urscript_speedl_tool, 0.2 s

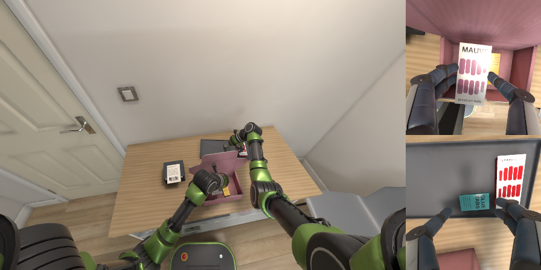R 200 788 571, 0 99 15, 100 0 3, 79, tips 0 -48 145, 12 47 147, -12 47 147. L 65 739 317, -6 95 32, 98 0 18, 50, tips 0 33 145, 12 -34 147, -12 -35 146. Base. Camera 853, 0 75 67, 100 0 0

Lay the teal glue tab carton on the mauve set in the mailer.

speedl(in_tool([-0.006, -0.003, 0.063, 0.00, 0.00, 0.02]), a=5) # right
rq_move(96) # right
set_thumb([0.000, 0.000, 0.000]) # right
set_index([0.000, 0.000, 0.000]) # right
set_middle([0.000, 0.000, 0.000]) # right
speedl(in_tool([-0.022, 0.007, 0.100, 0.00, 0.00, 0.00]), a=5) # left
rq_move(184) # left
set_thumb([0.000, 0.000, 0.000]) # left
set_index([0.000, 0.000, 0.000]) # left
set_middle([0.000, 0.000, 0.000]) # left
set_base([0.000, 0.000, 0.00])
